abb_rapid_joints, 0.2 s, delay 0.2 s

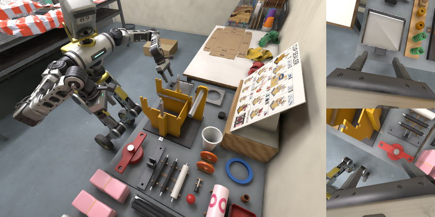R joints 89 61 -58 96 96 -103 -4, 464 -297 253, 21 22 -95, 67 -74 -2, 110. L joints 63 62 -68 125 54 -82 62, 450 240 65, 46 1 -89, 3 -100 0, 71. Torso joints 259. Base. Camera 877 -560 749, -35 57 -74, 87 48 -5
T_ROB_R: MoveAbsJ [89.3,60.7,-58.1,96.5,96.4,-103.4,-3.9], vmax, fine, tool0;
T_ROB_R: g_MoveTo 110.0;
T_ROB_L: MoveAbsJ [62.6,61.9,-67.7,124.8,54.2,-82.0,62.2], vmax, fine, tool0;
T_ROB_L: g_MoveTo 71.3;
Set_torso [259.1];
Set_base [0.0,0.0,0.0];

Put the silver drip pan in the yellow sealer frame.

T_ROB_R: MoveAbsJ [93.2,53.9,-58.0,91.7,103.1,-104.5,-21.6], vmax, fine, tool0;
T_ROB_L: MoveAbsJ [61.6,61.4,-68.4,123.9,52.2,-80.7,62.4], vmax, fine, tool0;
T_ROB_L: g_MoveTo 60.3;
Set_torso [254.8];
